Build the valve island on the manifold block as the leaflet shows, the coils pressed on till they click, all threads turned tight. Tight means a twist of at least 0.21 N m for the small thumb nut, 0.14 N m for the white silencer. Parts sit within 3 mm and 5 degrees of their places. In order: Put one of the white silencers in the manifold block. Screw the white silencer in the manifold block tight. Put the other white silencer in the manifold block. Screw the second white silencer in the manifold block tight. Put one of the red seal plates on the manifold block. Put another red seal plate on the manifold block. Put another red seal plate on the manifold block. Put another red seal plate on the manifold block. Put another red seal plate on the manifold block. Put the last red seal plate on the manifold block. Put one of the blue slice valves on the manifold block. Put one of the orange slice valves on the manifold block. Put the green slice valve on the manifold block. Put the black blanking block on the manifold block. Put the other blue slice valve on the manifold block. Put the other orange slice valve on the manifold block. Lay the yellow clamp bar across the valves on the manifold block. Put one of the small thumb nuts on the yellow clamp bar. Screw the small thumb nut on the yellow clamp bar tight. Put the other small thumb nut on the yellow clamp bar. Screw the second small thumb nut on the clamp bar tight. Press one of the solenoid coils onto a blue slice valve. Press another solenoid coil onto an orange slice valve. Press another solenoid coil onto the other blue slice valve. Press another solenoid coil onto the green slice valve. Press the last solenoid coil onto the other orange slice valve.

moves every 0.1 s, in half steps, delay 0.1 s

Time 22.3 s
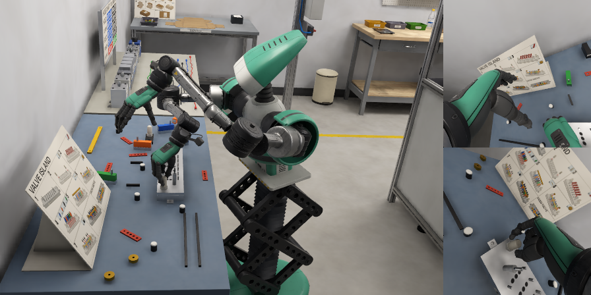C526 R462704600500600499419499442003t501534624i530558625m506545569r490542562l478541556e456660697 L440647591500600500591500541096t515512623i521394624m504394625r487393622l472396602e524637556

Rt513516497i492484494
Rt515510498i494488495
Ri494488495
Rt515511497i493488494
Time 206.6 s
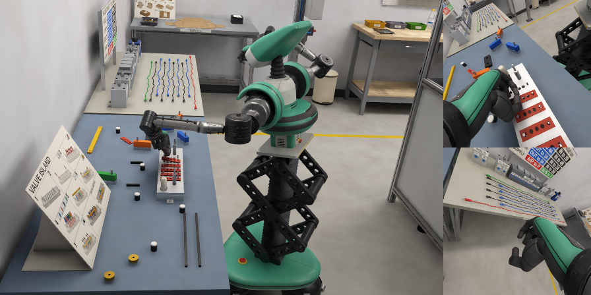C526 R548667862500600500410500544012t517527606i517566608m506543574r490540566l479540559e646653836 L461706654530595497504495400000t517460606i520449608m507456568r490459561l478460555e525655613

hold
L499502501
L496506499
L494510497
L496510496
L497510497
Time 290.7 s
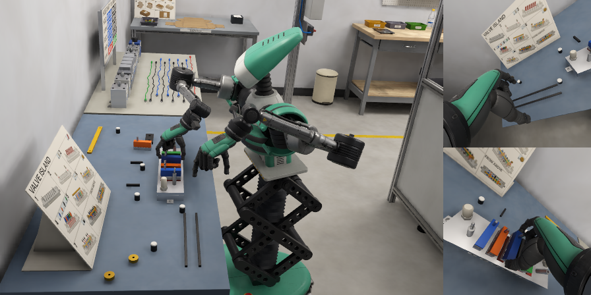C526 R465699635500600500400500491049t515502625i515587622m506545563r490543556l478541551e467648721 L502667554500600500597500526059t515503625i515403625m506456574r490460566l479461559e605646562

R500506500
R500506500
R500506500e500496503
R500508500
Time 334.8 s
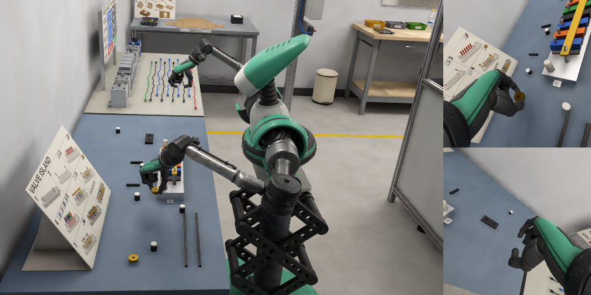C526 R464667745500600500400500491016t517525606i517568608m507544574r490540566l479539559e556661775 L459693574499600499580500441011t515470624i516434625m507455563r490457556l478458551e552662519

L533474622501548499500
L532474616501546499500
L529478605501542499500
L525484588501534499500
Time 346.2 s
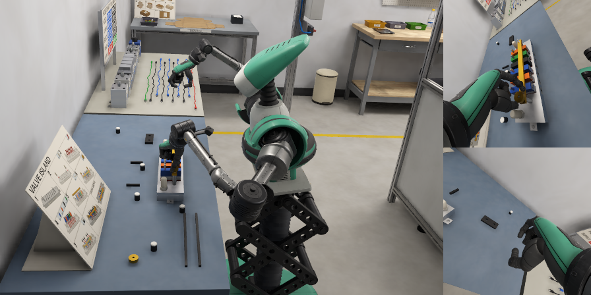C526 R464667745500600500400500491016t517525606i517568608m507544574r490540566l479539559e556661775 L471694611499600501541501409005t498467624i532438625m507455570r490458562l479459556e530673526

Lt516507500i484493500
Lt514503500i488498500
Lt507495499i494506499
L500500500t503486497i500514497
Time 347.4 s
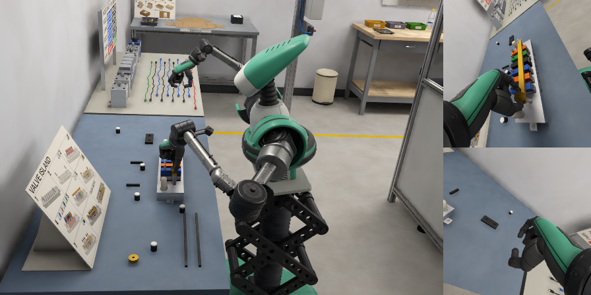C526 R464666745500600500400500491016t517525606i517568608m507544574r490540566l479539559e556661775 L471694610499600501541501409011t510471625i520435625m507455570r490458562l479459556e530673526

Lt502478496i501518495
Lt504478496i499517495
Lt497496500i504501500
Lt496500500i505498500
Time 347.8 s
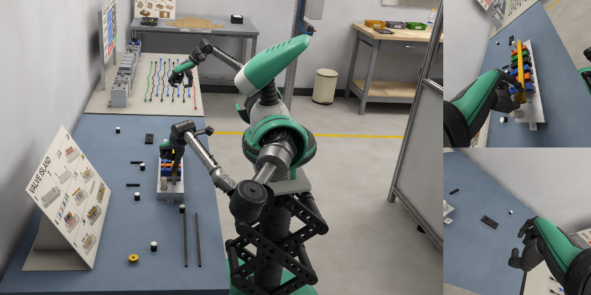C526 R465666745500600500400500491016t517525606i517568608m507544574r490540566l479539559e556661775 L471694610499600501541501409004t502467625i528441625m507455570r490458562l479459556e530673526

Li504496500
Lt501503499i499494500
Lt509506499i492492500
Lt515508500i485492500
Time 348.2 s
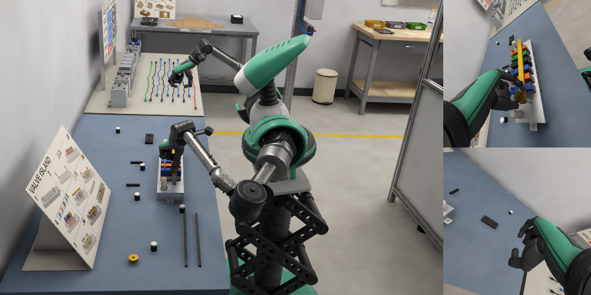C526 R464667745500600500400500491016t517525606i517568608m507544574r490540566l479539559e556661776 L471694611499600501541501409007t499468625i532437625m507455570r490458562l479459556e530673526

Lt515506500i485495500
Lt510499499i491502499
Lt505489498i498511498
Lt502482496i502518496
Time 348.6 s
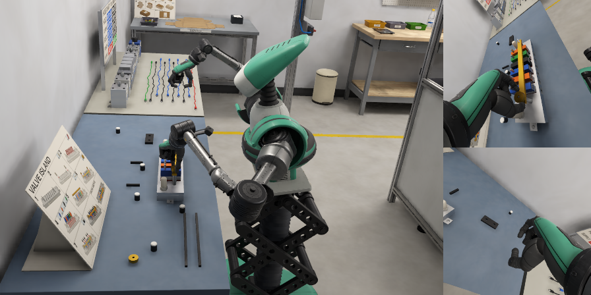C526 R464666745500600500400500491016t517525606i517568608m507544574r490540566l479539559e556661776 L471694611499600501541501409017t516474624i515430625m507455570r490458562l479459556e530673526

Lt497483496i503518496
Lt497483496
Lt497483495
Lt497482495i504517494
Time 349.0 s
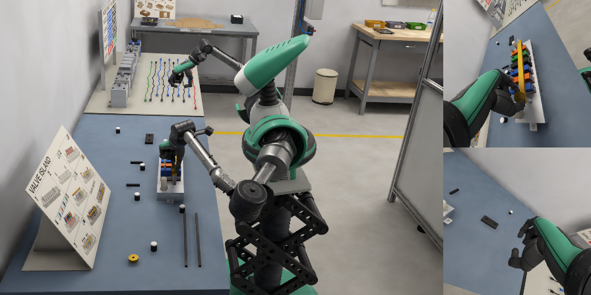C526 R464666745500600500400500491016t517525606i517568608m507544574r490540566l479539559e556661775 L471694611499600501541501409012t515471624i516434625m507455570r490458562l479459556e530673526

Lt498481495i505518494
Lt498480495
Lt500479496i502518495
Lt502479496i500518495
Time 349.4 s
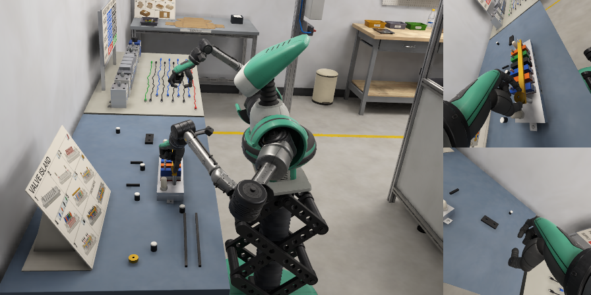C526 R464666745500600500400500491016t517525606i517568608m507544574r490540566l479539559e556661775 L471694611499600501541501409009t508470624i522436625m507455570r490458562l479459556e530673526

Lt504479497
Lt497496500i503502500
Lt497499500i505499500
Lt496501500i505498500
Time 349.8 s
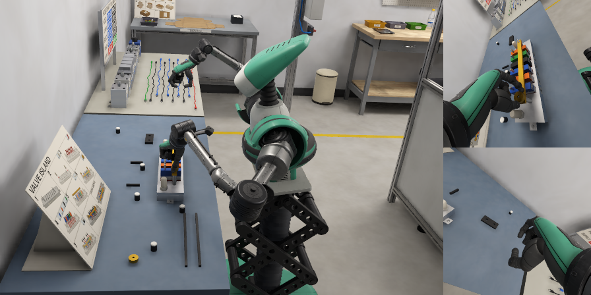C526 R465666745500600500400500491016t517525606i517568608m507544574r490540566l479539559e556661775 L471694610499600501541501409004t501466625i528440625m507455570r490458562l479459556e530673526

Lt499502500i502496500
Lt506506500i495493500
Lt513508500i487492500
Lt516507500i484494500
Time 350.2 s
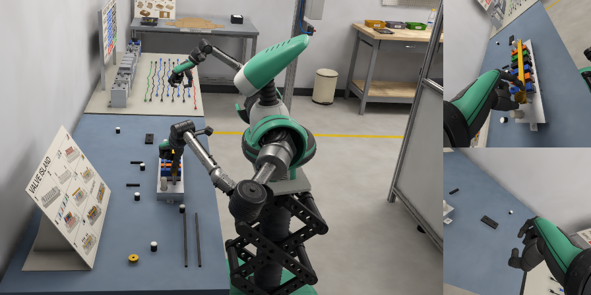C526 R464667745500600500400500491016t517525606i517568608m507544574r490540566l479539559e556661775 L471694611499600501541501409008t500468625i530435625m507455570r490458562l479459556e530673526

Lt512502499i489499499
Lt507493498i496508499
Lt502485496i501515497
Lt501482496i502518496
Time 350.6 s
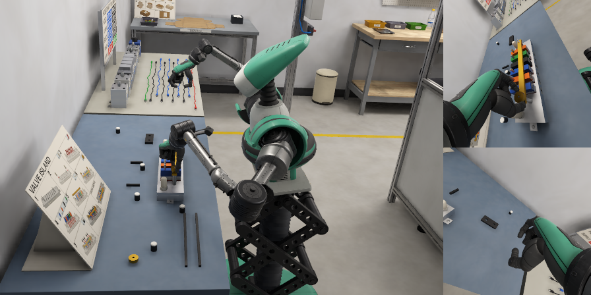C526 R464666745500600500400500491016t517525606i517568608m507544574r490540566l479539559e556661775 L471694611499600501541501409014t516473624i515432625m507455570r490458562l479459556e530673526

Lt497483496
Li503516495
Lt496483495i504517495
Lt497482495i505517494
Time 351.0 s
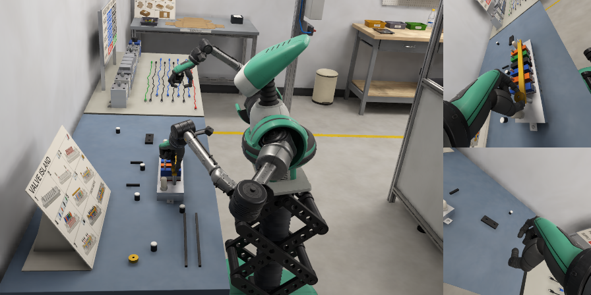C526 R464666745500600500400500491016t517525606i517568608m507544574r490540566l479539559e556661775 L471694611499600501541501409011t515471625i515434625m507455570r490458562l479459556e530673526

Lt498481495i505517494
Lt499480496i504518495
Lt501479496
Lt503479497i499517495
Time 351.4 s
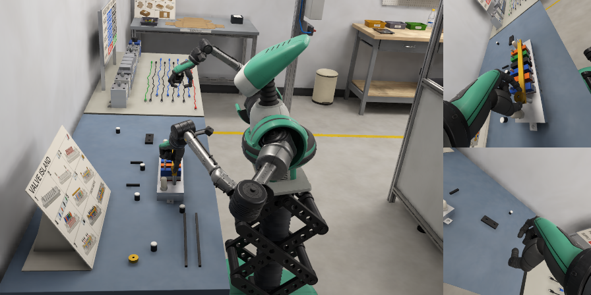C526 R464666745500600500400500491016t517525606i517568608m507544574r490540566l479539559e556661775 L471694610499600501541501409008t507469624i524437625m507455570r490458562l479459556e530673526

Li497517494
Lt497497500i504501500
Lt496500499i505497500
Lt497502499i503496500
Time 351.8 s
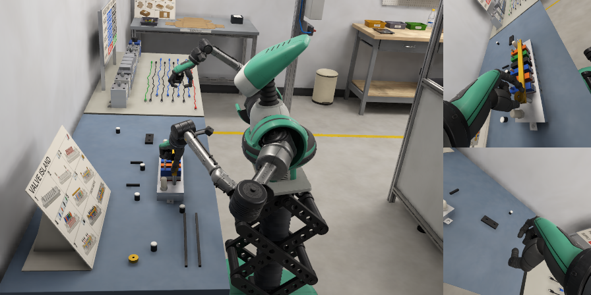C526 R464666745500600500400500491016t517525606i517568608m507544574r490540566l479539559e556661775 L471694610499600501541501409003t501466625i529441625m507455570r490458562l479459556e530673526

Lt502505500i498493500
Lt510508500i490492500
Lt516508500i485493500
Lt515504500i487497500
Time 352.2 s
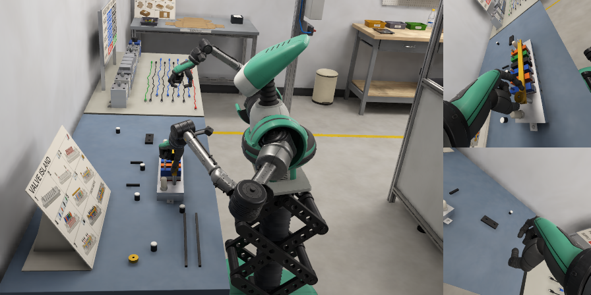C526 R464667745500600500400500491016t517525606i517568608m507544574r490540566l479539559e556661776 L471694611499600501541501409012t502471625i528433625m507455570r490458562l479459556e530673526

Lt509496499i493504499
Lt503487498i499513498
Lt501482496i502518496
Lt497483496i502516496
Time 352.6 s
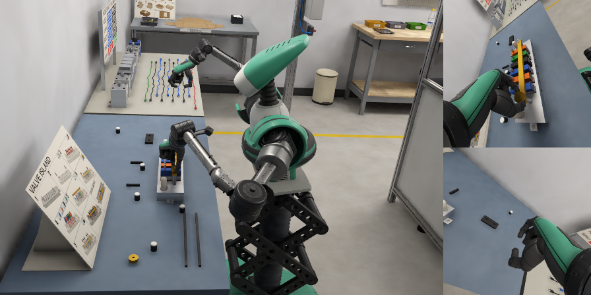C526 R464666745500600500400500491016t517525606i517568608m507544574r490540566l479539559e556661776 L471694610499600501541501409013t516472624i515434625m507455570r490458562l479459556e530673526

Li503516495
Lt497483495
Lt497482495i504517495
Lt497481495i504517495
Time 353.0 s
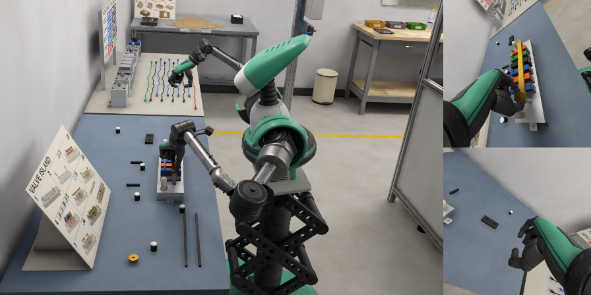C526 R464666745500600500400500491016t517525606i517568608m507544574r490540566l479539559e556661775 L471694611499600501541501409011t514471625i517435625m507455570r490458562l479459556e530673526

Lt498480496i504518495
Lt500479496
Lt502478496i501518495
hold
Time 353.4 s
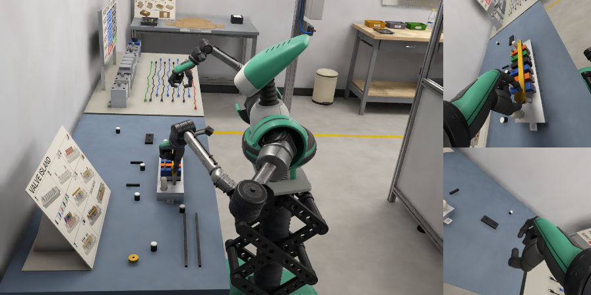C526 R464666745500600500400500491016t517525606i517568608m507544574r490540566l479539559e556661775 L471694610499600501541501409008t506470625i524437625m507455570r490458562l479459556e530673526

Lt496495500i503502500
L499502501t496499500i504498500
Lt496500500i504496500
Lt500502499i500495500
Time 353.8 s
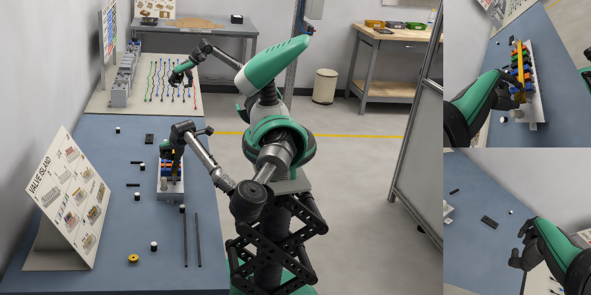C526 R465666745500600500400500491016t517525606i517568608m507544574r490540566l479539559e556661775 L471694610499600501541501409005t500467625i530440625m507455570r490458562l479459556e530673526

Lt507506499i493492500
Lt515508500i487492500
Lt517507500i485495500
Lt511500499i490501499
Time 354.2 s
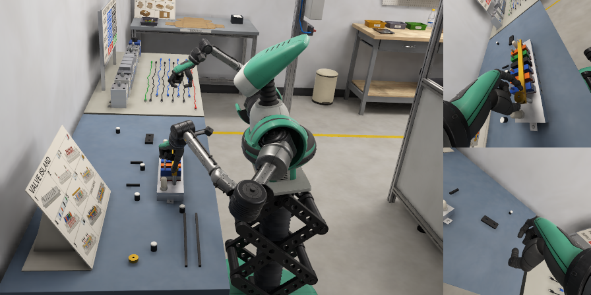C526 R464666745500600500400500491016t517525606i517568608m507544574r490540566l479539559e556661776 L471695610499600501541501409014t506472625i525432625m507455570r490458562l479459556e530673526

Lt505491498i497509498
Lt501483496i501516496
Lt501481496i502518496
Lt497483496i503517496
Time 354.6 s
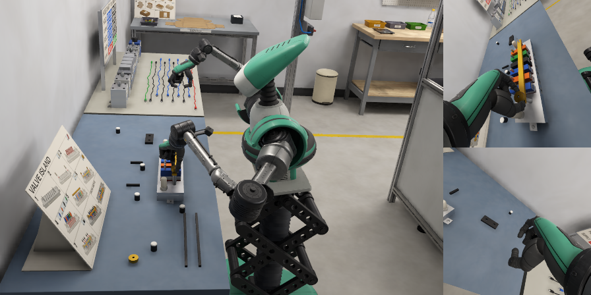C526 R464666745500600500400500491016t517525606i517568608m507544574r490540566l479539559e556661775 L471695610500600501541501409013t516472624i515433624m507455570r490458562l479459556e530674526

hold
Lt496482495i504517495
Lt497481495i504518495
Lt497480495i504518494
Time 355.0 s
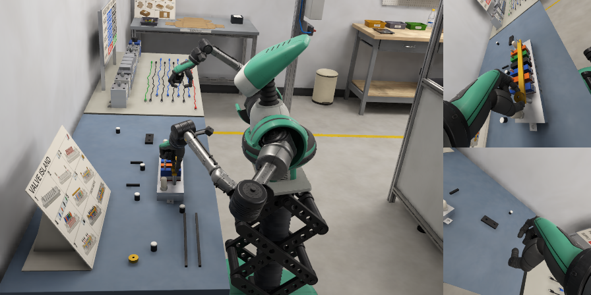C526 R465666745500600500400500491016t517525606i517568608m507544574r490540566l479539559e556661775 L471694611499600501541501409012t514471625i517434625m507455570r490458562l479459556e530673526

Lt499479495i503518494
Lt500478496i501518495
Li499518495
Lt504479496
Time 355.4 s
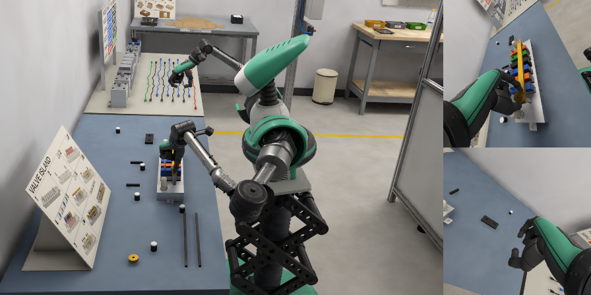C526 R465666745500600500400500491016t517525606i517568608m507544574r490540566l479539559e556661775 L471694610499600501541501409007t506469625i526438625m507455570r490458562l479459556e530673526

Lt496498500i503500500
Lt496501500i505497500
Lt498502500i503496500
Lt504505500i497493500
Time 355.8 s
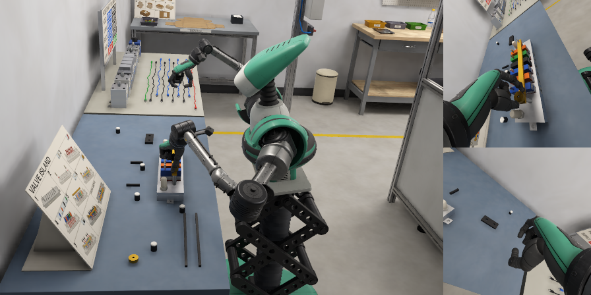C526 R465666745500600500400500491016t517525606i517568608m507544574r490540566l479539559e556661775 L471694610499600501541501409004t499466625i531439625m507455570r490458562l479459556e530673526

Lt512508500i489492500
Lt516508500i485493500
Lt513503499i487498499
Lt507494499i494506499
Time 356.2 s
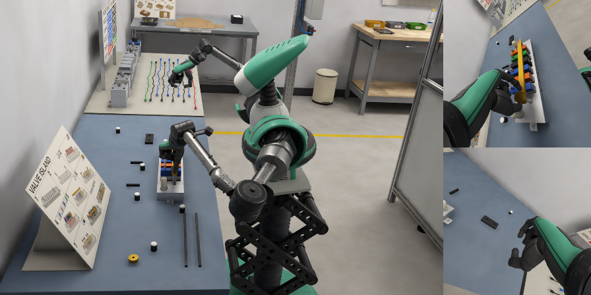C526 R464666745500600500400500491016t517525606i517568608m507544574r490540566l479539559e556661776 L471694610499600501541501409016t510474625i521430625m507455570r490458562l479459556e530673526

Lt503486497i500514497
Lt501482496i502518496
Lt497484496i502517496
Lt497484495i503516495
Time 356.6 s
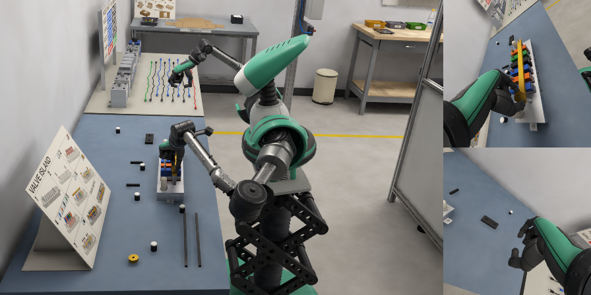C526 R464666745500600500400500491016t517525606i517568608m507544574r490540566l479539559e556661775 L471695610499600501541501409011t516471624i515434625m507455570r490458562l479459556e530673526

Lt497483495i504517495
Lt497482495i505517495
Lt498481495
Lt499480496i504518495
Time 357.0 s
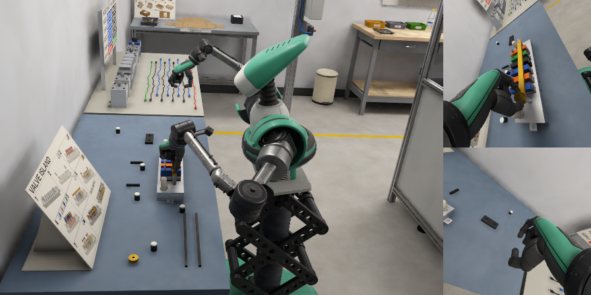C526 R464666745500600500400500491016t517525606i517568608m507544574r490540566l479539559e556661775 L471694611499600501541501409011t512471624i518435625m507455570r490458562l479459556e530673526

Lt500479496
Lt502479496i500518494
Lt505480496
Lt497497500i503501500
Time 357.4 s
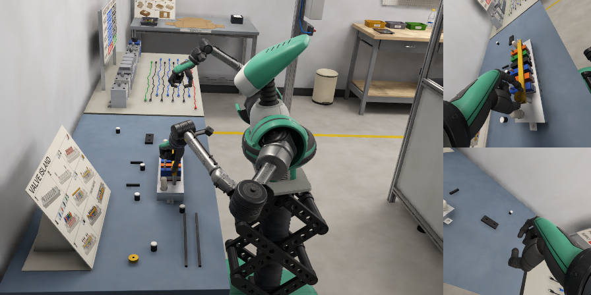C526 R464666745500600500400500491016t517525606i517568608m507544574r490540566l479539559e556661775 L471694610499600501541501409005t503467624i526439625m507455570r490458562l479459556e530673526

Lt495500500i505499500
Lt496501500i505498500
Lt501504500i500495500
Lt509507500i492492500
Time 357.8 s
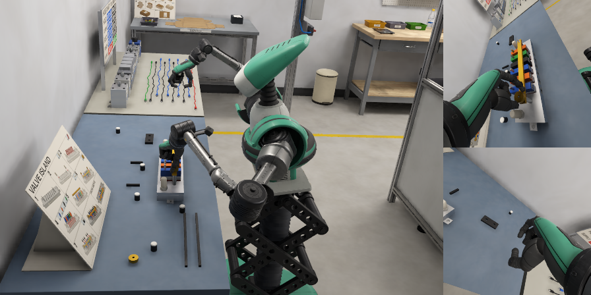C526 R464667745500600500400500491016t517525606i517568608m507544574r490540566l479539559e556661775 L471694610499600501541501409005t498467625i532439625m507455570r490458562l479459556e530673526

Lt515508500i485492500
Lt515506500i485495500
Lt510498499i491502500
Lt504489497i498511498
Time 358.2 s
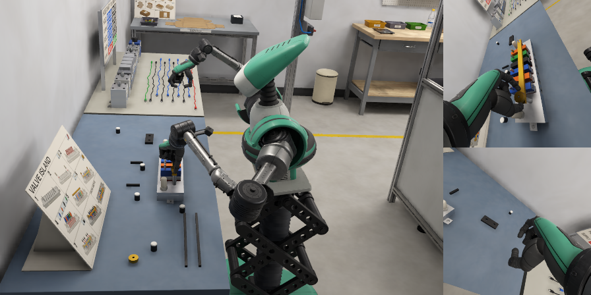C526 R464666745500600500400500491016t517525606i517568608m507544574r490540566l479539559e556661776 L471694610499600501541501409017t512474625i518430625m507455570r490458562l479459556e530673526

Lt502482496i502518496
Lt498483496i503517496
hold
Lt497483495i503516495
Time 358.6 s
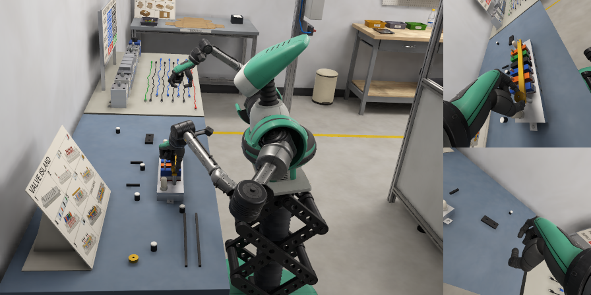C526 R464666745500600500400500491016t517525606i517568608m507544574r490540566l479539559e556661775 L471695610499600501541501409011t516471624i515434625m507455570r490458562l479459556e530673526

Li504517494
Lt498481495i505517494
Lt498480495i505517494
Lt499479496i503518495
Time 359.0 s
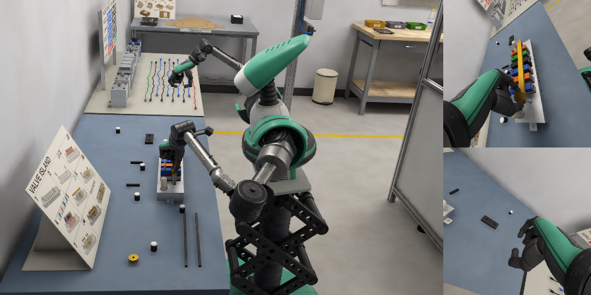C526 R464666745500600500400500491016t517525606i517568608m507544574r490540566l479539559e556661775 L471694610499600501541501409011t511471624i519435625m507455570r490458562l479459556e530673526

Lt501479496
Lt504479497i498517495
Lt497496500i503502500
Lt496498500i504500500
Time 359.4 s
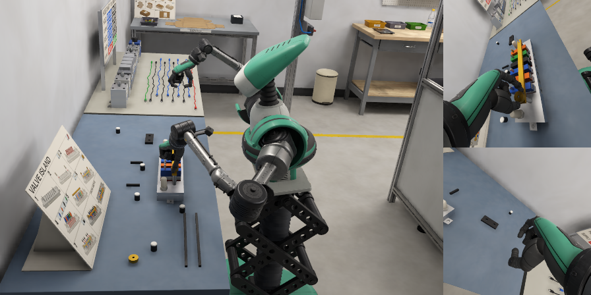C526 R464666745500600500400500491016t517525606i517568608m507544574r490540566l479539559e556661775 L471694610499600501541501409005t503467625i527439625m507455570r490458562l479459556e530673526

Lt496500500i505498500
Lt500502500i502496500
Lt506506500i495493500
Lt513508500i487492500
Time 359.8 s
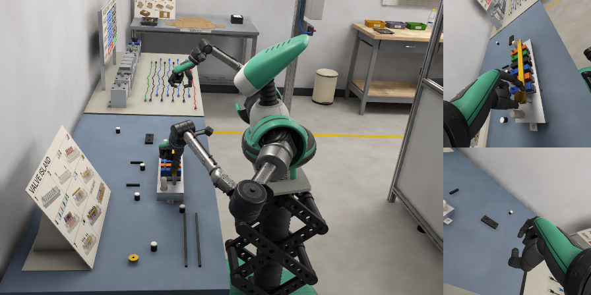C526 R464667745500600500400500491016t517525606i517568608m507544574r490540566l479539559e556661775 L471694611499600501541501409006t498467625i532438625m507455570r490458562l479459556e530673526

Lt516507499i484494499
Lt513502499i489499499
Lt507493498i496508498
Lt502485497i501515497
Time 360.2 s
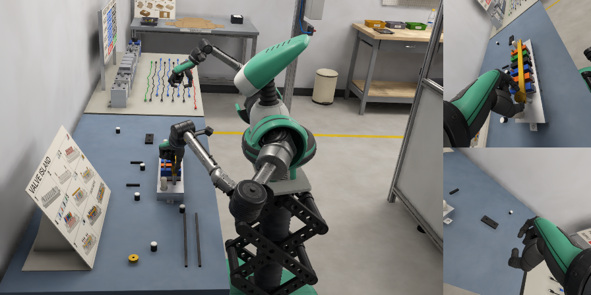C526 R464666745500600500400500491016t517525606i517568608m507544574r490540566l479539559e556661776 L471694611499600501541501409017t515474624i516430625m507455570r490458562l479459556e530673526

Lt501481496i502517497
Lt497483496i502516496
Li503516495
Lt497483495i504517495
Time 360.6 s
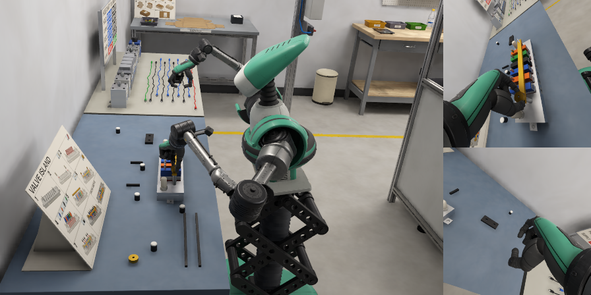C526 R464666745500600500400500491016t517525606i517568608m507544574r490540566l479539559e556661775 L471694610499600501541501409011t515471625i515434625m507455570r490458562l479459556e530673526

Lt497481495i505517495
Lt498480495i505517495
Lt499479496i504518495
Lt500479496i501518495
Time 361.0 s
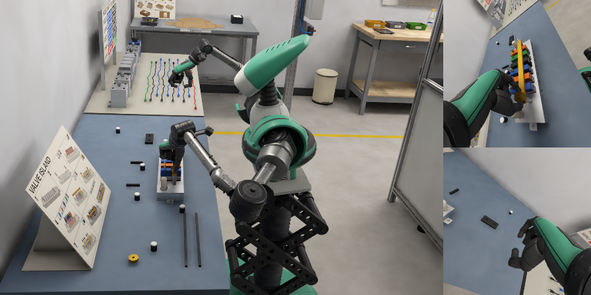C526 R464666745500600500400500491016t517525606i517568608m507544574r490540566l479539559e556661775 L471694610499600501541501409010t509471625i521435625m507455570r490458562l479459556e530673526

Lt503478496i499518494
hold
Lt497497500i503500500
Lt496500500i504497501
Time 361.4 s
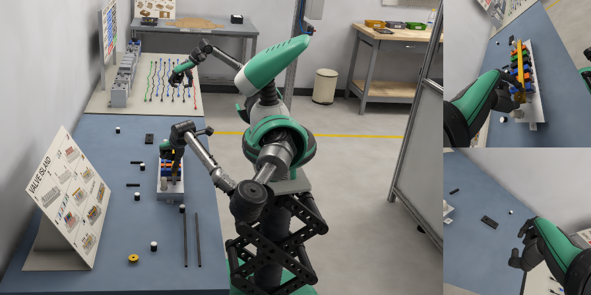C526 R465666745500600500400500491016t517525606i517568608m507544574r490540566l479539559e556661775 L471694610499600501541501409003t502466624i529441625m507455570r490458562l479459556e530673526

Lt497502500i503496501
L499502501t503504500i498493500
Lt510507500i490492500
Lt516507500i485492500
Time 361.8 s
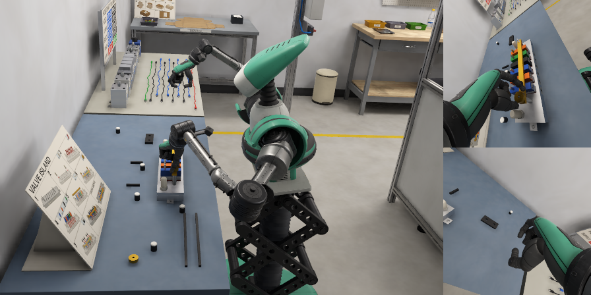C526 R464667745500600500400500491016t517525606i517568608m507544574r490540566l479539559e556661776 L471695611499600501541501409007t499468625i531437625m507455570r490458562l479459556e530674526

Lt515504499i487497499
Lt509497499i493504499
Lt504488497i499513497
Lt501482496i502517496
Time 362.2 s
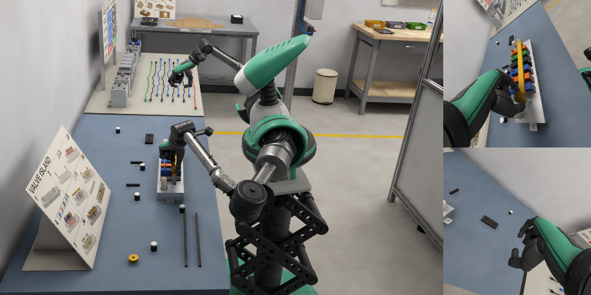C526 R464666745500600500400500491016t517525606i517568608m507544574r490540566l479539559e556661776 L471695611499600501541501409016t516474624i515431625m507455570r490458562l479459556e530674526

Lt497483496i503517496
hold
Lt496483495i503517495
Lt497482495i504517495
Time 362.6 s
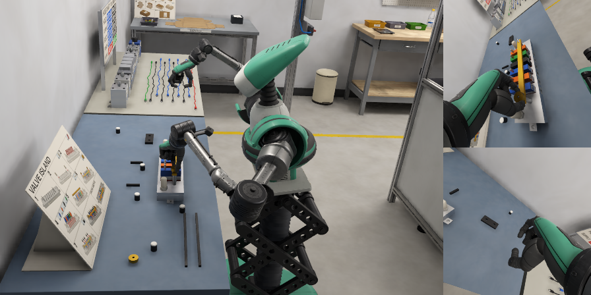C526 R465666745500600500400500491016t517525606i517568608m507544574r490540566l479539559e556661775 L471695611500600501541501409012t515471625i516434625m507455570r490458562l479459556e530674526

Lt497481495i504518494
Lt498480495i503518494
Lt499479496i501518494
Lt501479496i499518494
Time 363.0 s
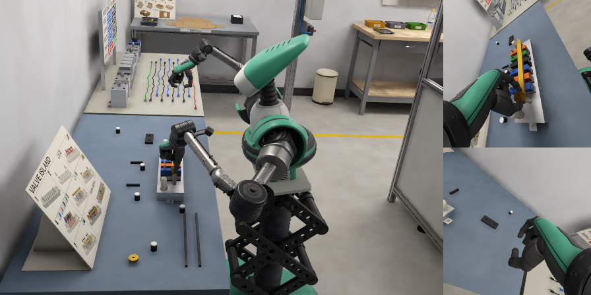C526 R464666745500600500400500491016t517525606i517568608m507544574r490540566l479539559e556661775 L471695611499600501541501409009t509470624i523436625m507455570r490458562l479459556e530674526

Lt504479497i498517495
Lt497496500i503502500
Lt496499500i505499500
Lt496501499i505497500
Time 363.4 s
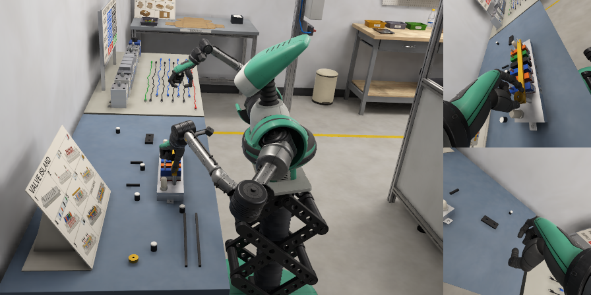C526 R465666745500600500400500491016t517525606i517568608m507544574r490540566l479539559e556661775 L471695610499600501541501409003t501466625i528440625m507455570r490458562l479459556e530673526

Lt500503499i500495500
Lt507507500i493493500
Lt514508500i486492500
Lt516506500i485495500
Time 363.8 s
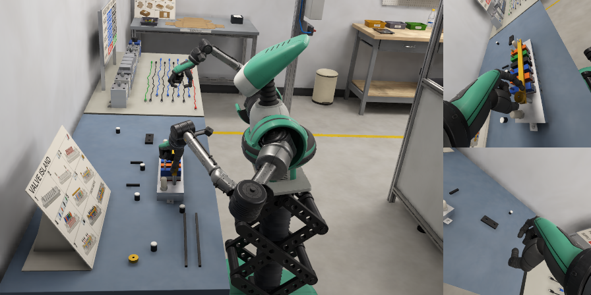C526 R464667745500600500400500491016t517525606i517568608m507544574r490540566l479539559e556661776 L471695611499600501541501409009t501469624i529435625m507455570r490458562l479459556e530674526

Lt511500500i490500500
Lt506491498i497509498
Lt502484497i502517497
Lt501482496i502517496
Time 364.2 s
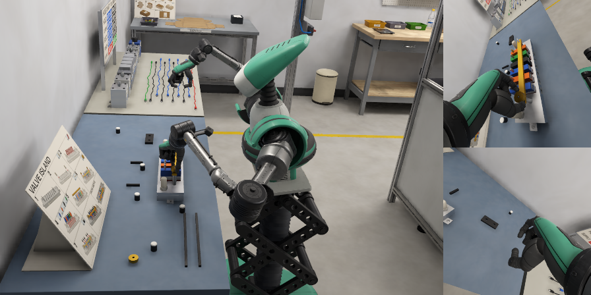C526 R464666745500600500400500491016t517525606i517568608m507544574r490540566l479539559e556661775 L471695611499600501541501409014t516472624i515432625m507455570r490458562l479459556e530674526

Lt497484496i502516496
Lt496483495i503516495
Li505517495
Lt497482495
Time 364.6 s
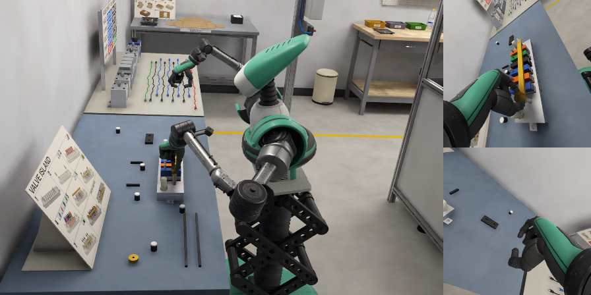C526 R464666745500600500400500491016t517525606i517568608m507544574r490540566l479539559e556661775 L471695611499600501541501409011t514471625i515434625m507455570r490458562l479459556e530674526

Lt498481495i504518494
Lt500480496
Lt501479496i501518494
Lt503479497i500517495
